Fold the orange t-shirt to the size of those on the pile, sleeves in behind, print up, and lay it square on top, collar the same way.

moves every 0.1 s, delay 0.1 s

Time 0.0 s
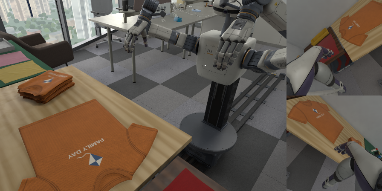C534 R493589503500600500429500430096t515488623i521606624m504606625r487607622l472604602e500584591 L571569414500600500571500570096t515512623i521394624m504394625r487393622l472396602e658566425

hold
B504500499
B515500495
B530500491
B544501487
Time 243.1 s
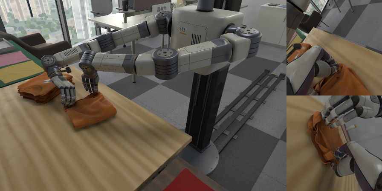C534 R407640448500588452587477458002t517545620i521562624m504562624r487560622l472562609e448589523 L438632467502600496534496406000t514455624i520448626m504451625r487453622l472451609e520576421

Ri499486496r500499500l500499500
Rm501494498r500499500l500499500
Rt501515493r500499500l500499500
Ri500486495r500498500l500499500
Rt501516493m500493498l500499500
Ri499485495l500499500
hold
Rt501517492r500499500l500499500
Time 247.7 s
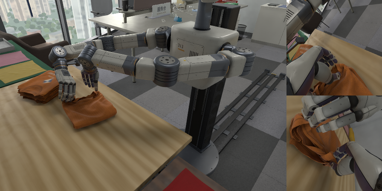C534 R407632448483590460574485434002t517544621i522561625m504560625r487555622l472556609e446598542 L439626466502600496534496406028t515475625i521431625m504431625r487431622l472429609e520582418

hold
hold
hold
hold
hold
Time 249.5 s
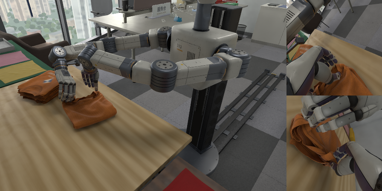C534 R407632447483590461574485434002t517544621i522561625m504560625r487555622l472556609e448599540 L439626466502600496534496406029t515475625i521431625m504431625r487431622l472429609e517583410

R510500470500495501500e498495472 L507500475500495500500 B500500476
R510500469500494500500 L507500475500495500500e511497477 B500500476
R510500469500495500500 L507500475500495500500e513497476 B500500476
R510500468500495500500 L507500474500495500500e512495477 B500500475
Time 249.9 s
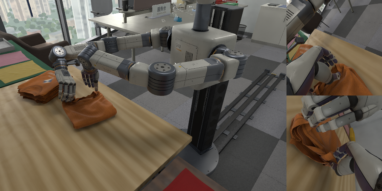C534 R407632447483590461574486434002t517544621i522561625m504560625r487555622l472556609e450598538 L439626466501600496534496406029t515475625i521431625m504431625r487431622l472429609e514583405

R510500470500495500500 L507500475500495500500e513498477 B500500476
R510501471500495500500 L506500475500494500500 B500500477
R510500471500495500500 L506499476500495500500 B500500477
R509500471500495500500 L506500477500495500500 B500500478
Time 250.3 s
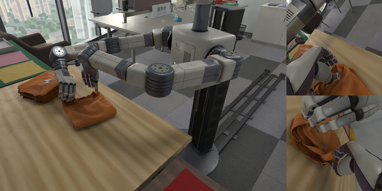C534 R407632448483590461574486434002t517544621i522561625m504560625r487555622l472556609e453597535 L439626466501600496534496406029t515475625i521431625m504431625r487431622l472429609e512582401

R508500473500495500500 L506500479500496500500 B500500479
R508500475500496500500 L505500480500496500500 B500500481
R507500478500497500500 L505500481500496500500 B500500482
R506500480500497500500 L504500483500496500500 B500500484
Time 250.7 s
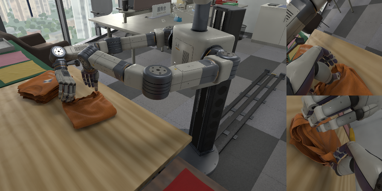C534 R408632447483590461574485434002t517544621i522561625m504560625r487555622l472556609e457596531 L439626466501600496534496406029t515475625i521431625m504431625r487431622l472429609e510582397

R505500483500497500500 L504500486500497500500 B500500486
R505499485500497500500 L503500488500498500500 B500500489
R504500488 L503500490500498500500 B500500491
R503500491500499500500 L502500492 B500500493
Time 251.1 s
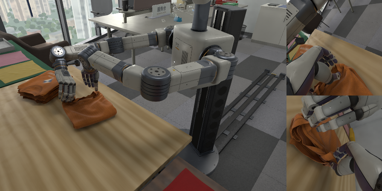C534 R407632447483590461574485435002t517544621i522561625m504560625r487555622l472556609e459595528 L439626466501600496534496406029t515475625i521431625m504431625r487431622l472429609e509582395

R502500494500499500500 L501500495e503496496 B500500495
hold
hold
hold
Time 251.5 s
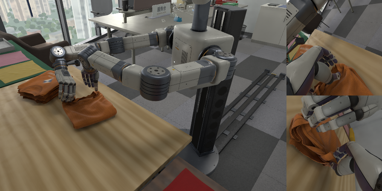C534 R408632447483590461574485435002t517544621i522561625m504560625r487555622l472556609e460594526 L439626466501600496534496406029t515475625i521431625m504431625r487431622l472429609e508581395

R500500500 L500501503497503502500t500502500i500498500m500498500r500498500l500498500
L499501506495506504500t500505500i500496500m500496500r500496500l500496500
L499502509493508505500i500496500m500496500r500496500
L499503508493508504500t500505500i500495500m500496500r500496500l500496500
L500505506493508504500m500497500r500497500l500497500
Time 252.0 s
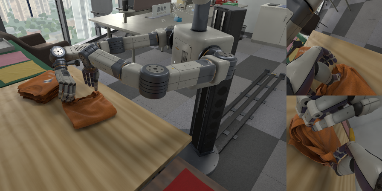C534 R408632447483590461574485435002t517544621i522561625m504560625r487555622l472556609e460594526 L438626467496599491528492404036t514479625i521428625m504428625r487427622l472426610e507580397

L500505505493508505500t501504500i500496500m500496500r500496500l500496500
L500506504493508505500
L500507503493507505500
L501511502495506504500t500501500
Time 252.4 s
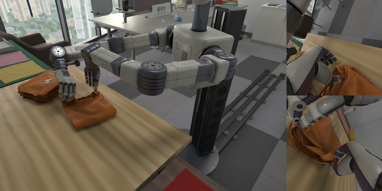C534 R408632447483590461574485435002t517544621i522561625m504560625r487555622l472556609e460594526 L438628469489598482518484403044t515483625i521424625m504424625r487423622l472421610e506579400

L501514501496504503500
L500517500497502502500
L500517500498502502500
L500514500e500502500
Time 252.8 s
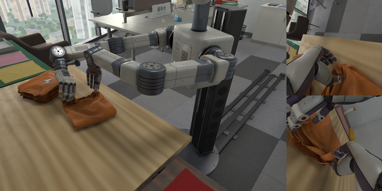C534 R408632447483590461574485435002t517544621i522561625m504560625r487555622l472556609e460594526 L438633469483596477513479403045t515484625i521423625m504423625r487423622l472421610e505580401

L500511500499501501500e500501500
L500507500
L500506501
hold
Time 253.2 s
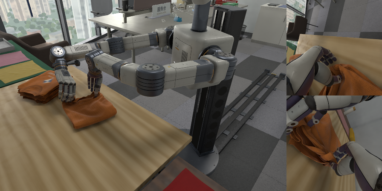C534 R408632447483590461574485435002t517544621i522561625m504560625r487555622l472556609e460594526 L438638469481595476512478403045t515484625i521423625m504423625r487423622l472421610e505581401

hold
hold
hold
L499502499501500494500
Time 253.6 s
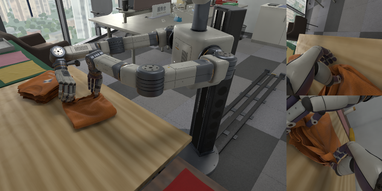C534 R408632447483590461574485435002t517544621i522561625m504560625r487555622l472556609e460594526 L438639469481595476512478403046t515484625i521423625m504423625r487423622l472421610e505582401

L499503499501500489500t500498500r500504500l500504500
L499504499501500490500t500494499i500503500m500502500r500506500l500506500
L500502499t500496500i500504500m500504500r500503500l500503500
L500501498t500492499i500504500m500503500r500503500l500503500
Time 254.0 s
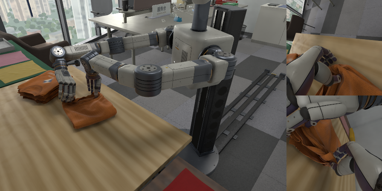C534 R407632447483590461574485435002t517544621i522561625m504560625r487555622l472556609e460594526 L438640469492597477510477403041t515481624i521424625m504424625r487427622l472425610e503584404

L501500498t501482496i500509498m500505498r500503500l500503500
L500501498t502472492i499514497m500508498r500504500l500504500
L500501498t502476492i499514497m500508498r500504500l500504500
L500501497t502485495i500510498m500507499r500505500l500504500
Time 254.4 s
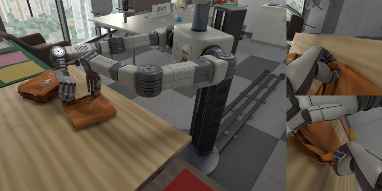C534 R408632447483590461574485435002t517544621i522561625m504560625r487555622l472556609e460594526 L438640468492597477510477403018t516464621i521434624m504430624r487430622l472428610e503584404

Lt501494499m500505500r500506500l500505500
L501500497t500498500i500505499r500505500l500505500
Lt500498500m500503500r500504500l500505500
L500501497t500499500i500505499r500503500
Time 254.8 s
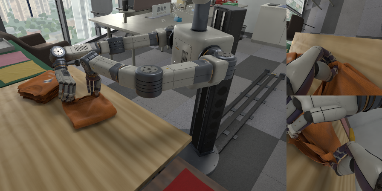C534 R408632447483590461574485435002t517544621i522561625m504560625r487555622l472556609e460594526 L438640467492597477510477403003t516456619i521438624m504437624r487437622l472435610e504584403

L500501498t500497500i500506499m500503500r500503500l500503500
L500501497t501493498i500508499m500503500
Lt501489496i499509497m501504499r500502500
L500500499t501487494i499512496m501506498r500502500l501502500
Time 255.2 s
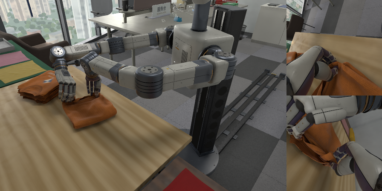C534 R408632447483590461574485435002t517544621i522561625m504560625r487555622l472556609e460594526 L438640466492597477510477403002t517456620i521439625m504439624r487440622l472438610e504584402

L500499499t501486494r500503500
Li500513496l500502500
L500499498t501485494m500505499
Li500514495m500506498l500502500
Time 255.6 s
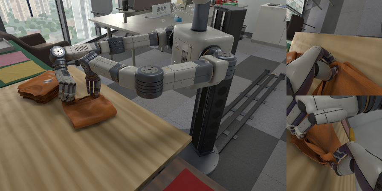C534 R408632447483590461574485435002t517544621i522561625m504560625r487555622l472556609e460594526 L438640466492597477510477403001t517455620i521439625m505440624r487443622l472440610e504584402

Lt501485493r500501500
Lt501484493i499515495m500507498r500502500l500502500
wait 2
Lt501483492i499516494m500508497r500501500l500501500
Lr500501500
hold
Li500517494r500501500l500501500
Lt502482492
hold
L500499500r500501500
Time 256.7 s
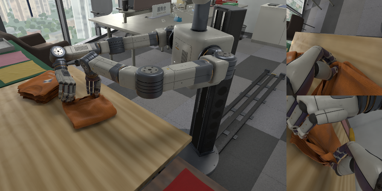C534 R408632447483590461574485435002t517544621i522561625m504560625r487555622l472556609e460594526 L438640466492597477510477403000t517455621i521439625m504441625r487446622l472444610e504584402

L500496500m501508497l500501500
L500493500
L500492500t501481491i498518494
L500492500501499501500
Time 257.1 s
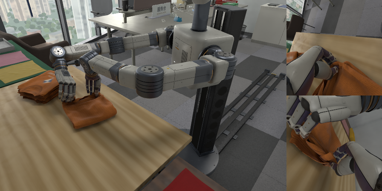C534 R408632447483590461574485435002t517544621i522561625m504560625r487555622l472556609e460594526 L438639466492597477510477403000t517455622i522439626m504442625r487447622l472445610e504584402

L501492500501498502500r500501500
L501492500502498503500m500508496l501501500
L501492500502498504500i500518493
L500491501502498504500t502480490
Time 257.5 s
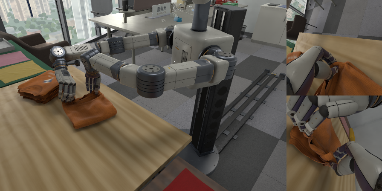C534 R408632447483590461574485435002t517544621i522561625m504560625r487555622l472556609e460594526 L439635466489597478512480403000t517456622i520439626m504442625r487447622l472445610e505582400

L500491502502498504500e504493494
L500492501502498503500
hold
hold
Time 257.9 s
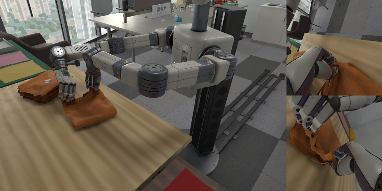C534 R408632447483590461574485435002t517544621i522561625m504560625r487555622l472556609e460595526 L439632466485597480516483403000t517456622i522440626m503442625r487448622l473446610e506580398

hold
L500501501500502500500
L501501501500503500500t500487495i499514495m501506498r500499500l499498500
L501501501500504500500t499500500i499507498m501502499r500495500l499495500
L501501500500504500500t498511502i499500499m501497500r500491500l499492500
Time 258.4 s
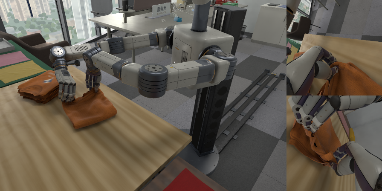C534 R408632447483590461574485435002t517544621i522561625m504560625r487555622l472556609e460595526 L439632467485597481514483402000t517456622i522440626m503442625r487447622l473446610e507580397

L501501500500505500500t498512502i499499499m500496500r500492500l500492500
L501500500500505500500t498513501i500496499m500494500r500493500l500493500
L501500500500506499500i500495500m500495500r500495500l501495500
L501499500500507499500t500506500i500494500m500495500r500495500l501494500
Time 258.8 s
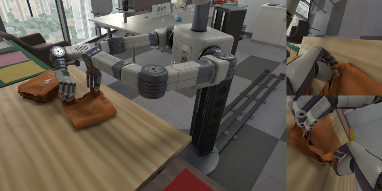C534 R408632447483590461574485435002t517544621i522561625m504560625r487555622l472556609e460595526 L439632467484597482509483402011t515466624i521440625m504439625r487439622l472438610e506581398

L501500499500507499500m500496500r500496500
L501500498500507499500t500504500i500495500m500495500r500494500l500494500
L502500498500508499500r500496500
L502499499500508499500t500505500i500495500m500495500r500495500l500495500
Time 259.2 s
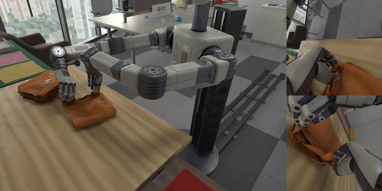C534 R408632447483590461574485435002t517544621i522561625m504560625r487555622l472556609e460595526 L439632466483597483499483401026t515474624i521433625m504433625r487432622l473430610e506583399

L501499499500508499500
L501500499500507499500t500506500i500495500m500495500r500495500l500495500
L501500499500507499500
L501501499499507499500t500504500i500496500m500496500r500496500l500496500
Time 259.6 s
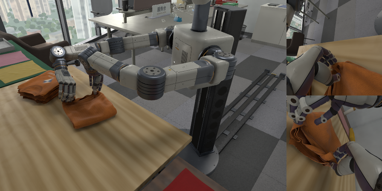C534 R408632447483590461574485435002t517544621i522561625m504560625r487555622l472556609e460595526 L440632466483597485488483402036t515479624i521428625m504427625r487427622l473425610e505584400

L501504499499506499500m500498500
L500508500499504500500t501502500i500498500m500498500r500498500l500498500
L500511500500503500500e498503502
L500513500499502500500e498504502
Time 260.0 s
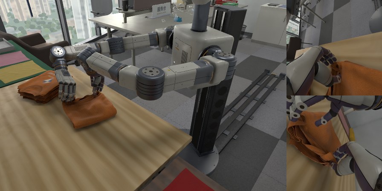C534 R408632447483590461574485435002t517544621i522561625m504560625r487555622l472556609e460595526 L440633466482597486480482404044t515482624i521424625m504424625r487423622l473421610e505585401

L500512500e499504501
L500511500500501500500e500505500
L500507500
L500506500
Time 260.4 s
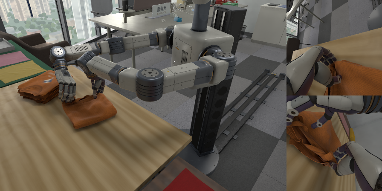C534 R408632447483590461574485435002t517544621i522561625m504560625r487555622l472556609e460595526 L440638466482597485478482404045t515483624i521423625m504423625r487423622l473421610e504587401

L500504500
hold
L500501500
hold
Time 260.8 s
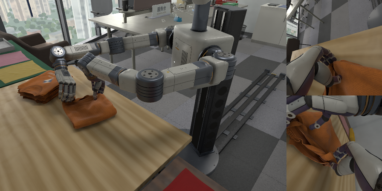C534 R408632447483590461574485435002t517544621i522561625m504560625r487555622l472556609e460594526 L440640466482597486478482404045t515483624i521423625m504423625r487423622l473421610e504587401

hold
L500501500500500498500
L500502500500500496500t500499500r500504500l500504500
L499501499t500492500i500503500m500502500r500506500l500506500
L499501498499500499500t501484498i500508499m500504499
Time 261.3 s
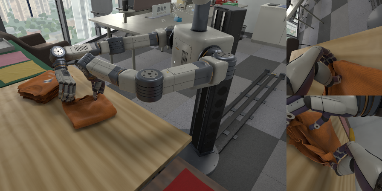C534 R408632447483590461574485435002t517544621i522561625m504560625r487555622l472556609e460595526 L440640466484598486477483404045t515483624i521423625m504423625r487423622l473421610e504588402

L499500497498500500500t502473493i500514497m500508498
L500500498497499500500t503469489i500517496m500511497r500503500l500503500
L499500498497499501500t502479492i500513497m500509498r500505500l500505500
L499500498t501492498i500507499m500506500r500506500l500506500
